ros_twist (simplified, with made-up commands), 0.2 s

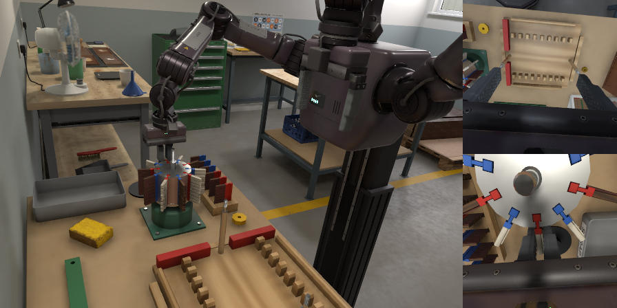R 542 -167 142, 0 0 -100, 100 1 0, 7. L 375 239 424, 0 0 -100, 0 100 0, 110. Base. Camera 812 688 609, -45 -79 -43, -89 46 9

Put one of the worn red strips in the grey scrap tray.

right_twist: {linear: {x: 0.003, y: -0.001, z: 0.081}, angular: {x: 0.00, y: 0.00, z: 0.00}}
right_gripper: {position: 0.000}
left_twist: {linear: {x: 0.002, y: -0.001, z: 0.000}, angular: {x: 0.00, y: 0.00, z: 0.00}}
left_gripper: {position: 0.110}
cmd_vel: {linear: {x: 0.000, y: 0.000}, angular: {z: 0.00}}
